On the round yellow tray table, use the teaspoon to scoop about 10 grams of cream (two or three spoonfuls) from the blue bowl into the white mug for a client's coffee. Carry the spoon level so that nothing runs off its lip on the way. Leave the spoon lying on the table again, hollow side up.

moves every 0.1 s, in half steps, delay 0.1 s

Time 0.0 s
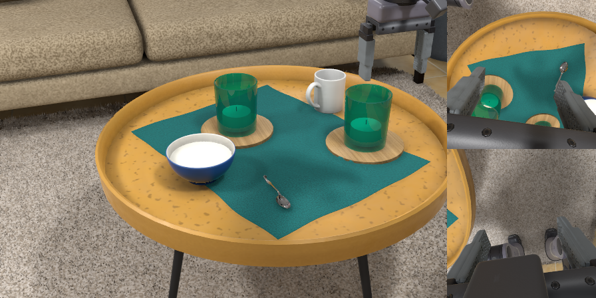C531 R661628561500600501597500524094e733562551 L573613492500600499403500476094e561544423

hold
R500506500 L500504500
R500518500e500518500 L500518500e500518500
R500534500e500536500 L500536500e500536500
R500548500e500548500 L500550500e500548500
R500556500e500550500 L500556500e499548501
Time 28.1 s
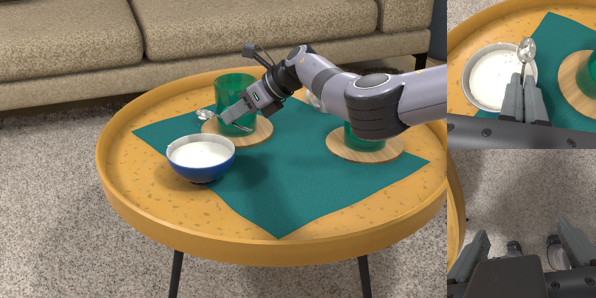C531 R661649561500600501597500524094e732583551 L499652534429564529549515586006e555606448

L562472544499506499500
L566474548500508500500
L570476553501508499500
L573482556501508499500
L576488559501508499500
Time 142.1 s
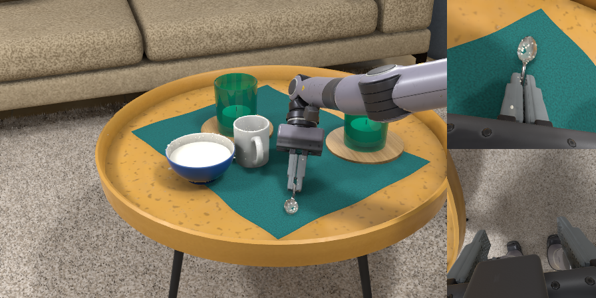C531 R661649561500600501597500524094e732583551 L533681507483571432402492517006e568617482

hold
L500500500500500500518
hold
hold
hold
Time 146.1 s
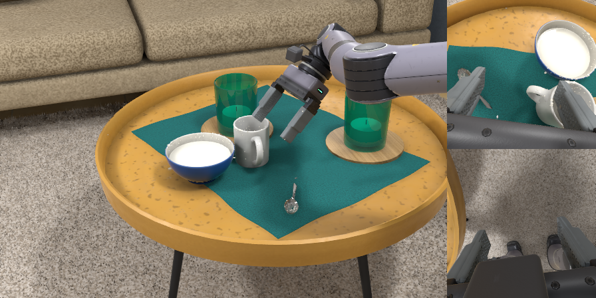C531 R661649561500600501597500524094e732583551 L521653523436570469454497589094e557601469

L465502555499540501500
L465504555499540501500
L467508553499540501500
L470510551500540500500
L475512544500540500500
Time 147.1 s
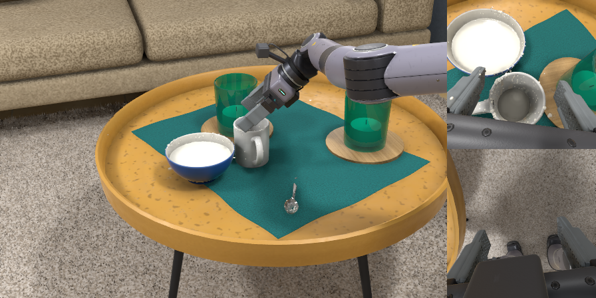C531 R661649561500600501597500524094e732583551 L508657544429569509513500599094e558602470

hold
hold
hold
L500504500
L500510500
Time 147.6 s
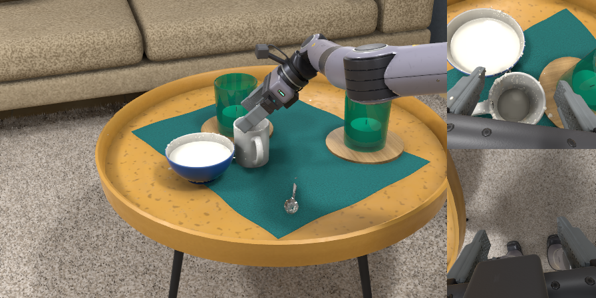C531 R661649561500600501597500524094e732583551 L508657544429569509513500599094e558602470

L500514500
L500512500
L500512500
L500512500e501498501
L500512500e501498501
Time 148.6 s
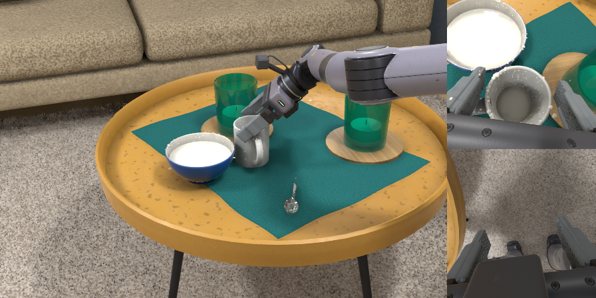C531 R661649561500600501597500524094e732583551 L508663544429569509513500599094e559603471

L500504500
hold
hold
L500498500500500500478
hold
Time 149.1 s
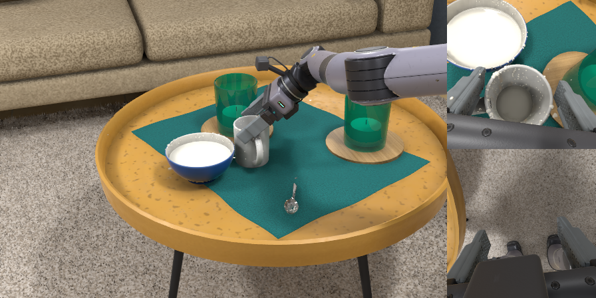C531 R661649561500600501597500524094e732583551 L508664544429569509513500599094e559604471

hold
hold
hold
hold
hold
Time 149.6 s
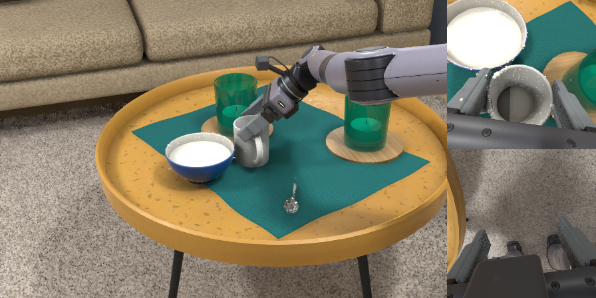C531 R661649561500600501597500524094e732583551 L508664544429569509513500599080e559604471

hold
hold
hold
hold
hold
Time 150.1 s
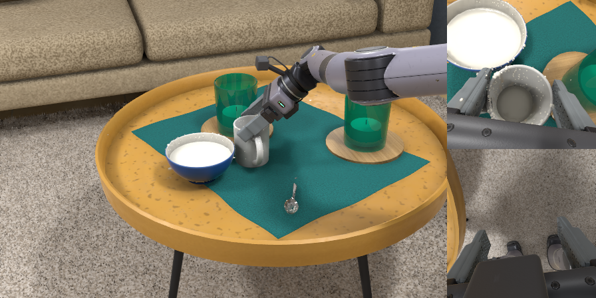C531 R661649561500600501597500524094e732583551 L508664544429569509513500599080e559604471

hold
hold
hold
L500496500
L500488500
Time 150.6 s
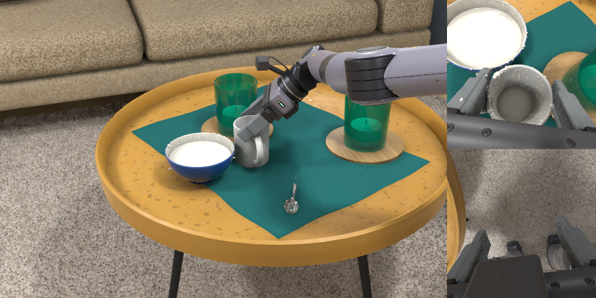C531 R661649561500600501597500524094e732583551 L508664544429569509513500599080e559604471

L500476500
L503466503500502500500
L508462509500504500500
L513460515500506500500
L523462523500510500500
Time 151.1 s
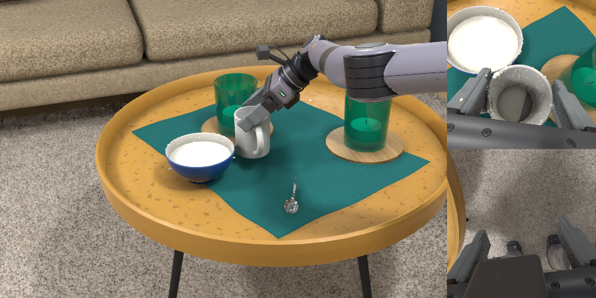C531 R661649561500600501597500524094e732583551 L509657546429570510515500599080e558602470

L529466530500516500500
L537476542500520500500
L544486549500522500500
L553494560500526500500
L558496566501530501500
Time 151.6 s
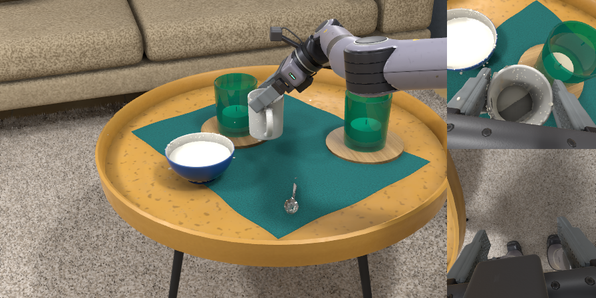C531 R661649561500600501597500524094e732583551 L518651555432570521530501595080e558600472

L561498569500534500500
L562500570500534500500
L562498570500532500500
L564498572500532500500
L561498572500532500500
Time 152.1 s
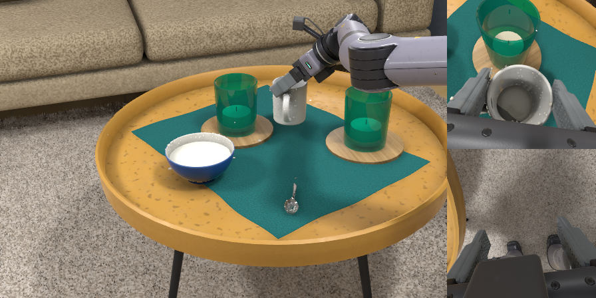C531 R661649561500600501597500524094e732583551 L534651573440569540556501583080e561601479

L559498573500532500500e522494540
L558498572500532500500e523496538
L559496573500534500500
L559498570500532500500
L557498570500532500500
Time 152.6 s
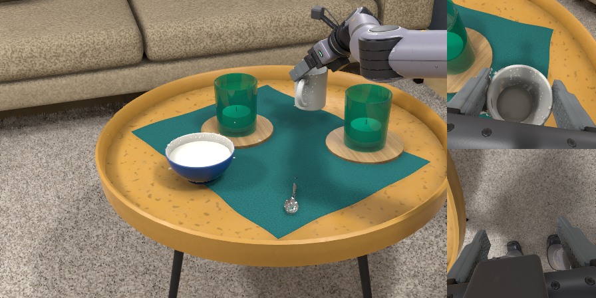C531 R661649561500600501597500524094e732583551 L550651592455570556578501562080e567602489

L551502564500528500500
L545508557500524500500
L537516548500522500500
L530524537500518500500
L521528527500512500500
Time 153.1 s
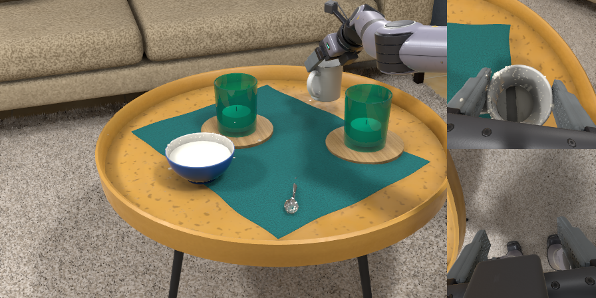C531 R661649561500600501597500524094e732583551 L561654607469570564590501543080e577603500

L517528519500508500500
L508526512
L503524503501502501500
L500518500
L500510500
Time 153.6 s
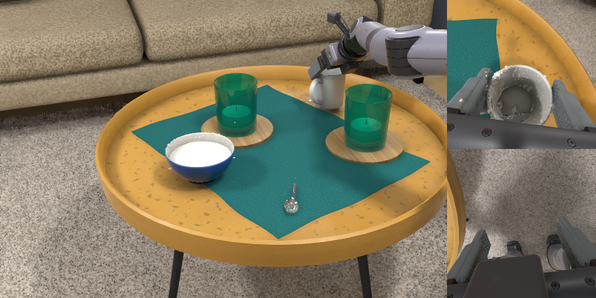C531 R661649561500600501597500524094e732583551 L564661611472570566593501538080e583607504

L501502501
hold
hold
hold
hold
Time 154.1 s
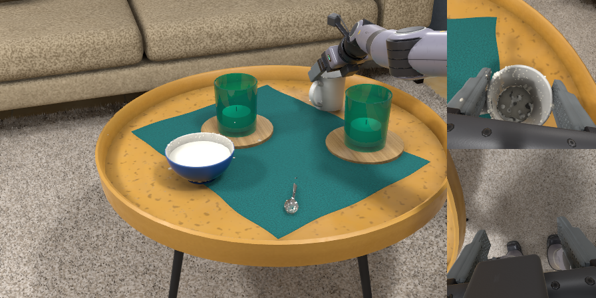C531 R661649561500600501597500524094e732583551 L565662611472570566593501538080e584608504

hold
hold
hold
hold
hold
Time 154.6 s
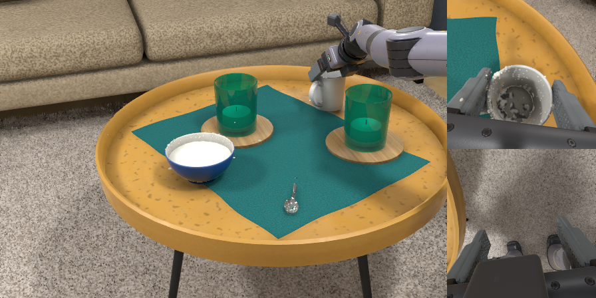C531 R661649561500600501597500524094e732583551 L564662611472570566593501538080e584608504

hold
hold
hold
hold
hold
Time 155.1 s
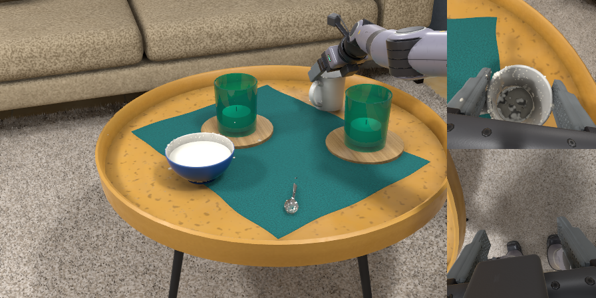C531 R661649561500600501597500524094e732583551 L564662611472570566593501538080e583608504

hold
hold
hold
hold
hold
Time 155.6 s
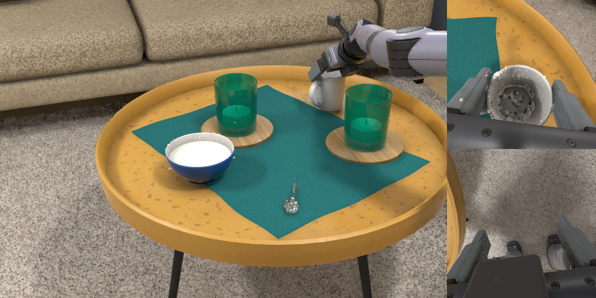C531 R661649561500600501597500524094e732583551 L564662611472570566593501538080e583608504

hold
hold
hold
hold
hold
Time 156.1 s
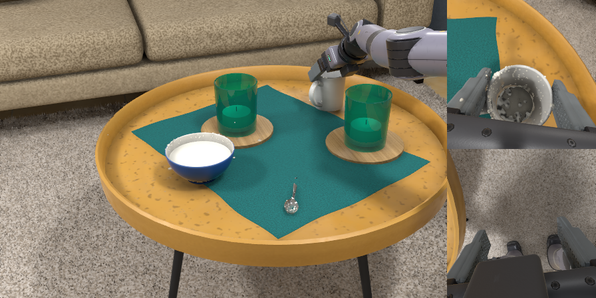C531 R661649561500600501597500524094e732583551 L564662611472570566593501538080e583608504

hold
hold
hold
hold
hold
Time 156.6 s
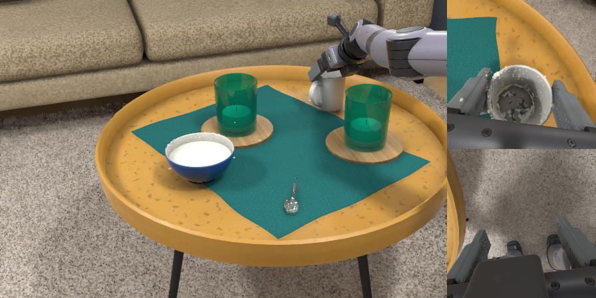C531 R661649561500600501597500524094e732583551 L564662611472570566593501538080e584608504

hold
hold
hold
hold
hold
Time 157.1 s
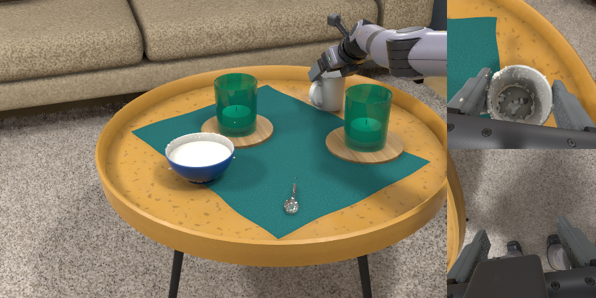C531 R661649561500600501597500524094e732583551 L564662611472570566593501538080e584608504

hold
hold
L500500500
L500502500
L501506499
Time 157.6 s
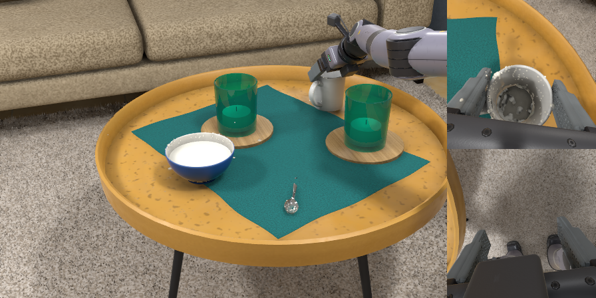C531 R661649561500600501597500524094e732583551 L564662611472570566593501538080e584608504

L501508499
L500508500
L500508500
L500500500500500500514
hold
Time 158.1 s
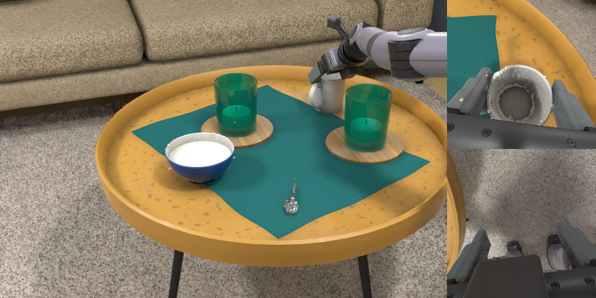C531 R661649561500600501597500524094e732583551 L564663611472569567593501538080e584608504

hold
hold
hold
hold
hold
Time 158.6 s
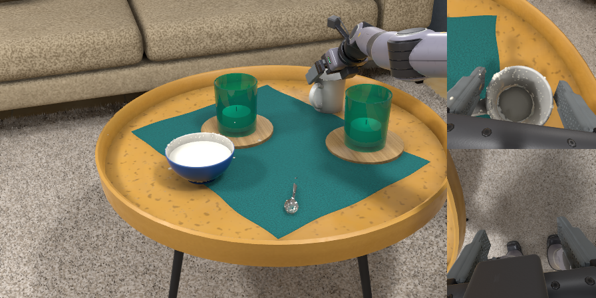C531 R661649561500600501597500524094e732583551 L564663611472569566593501538094e584608504

hold
hold
hold
L500490500
L500478500
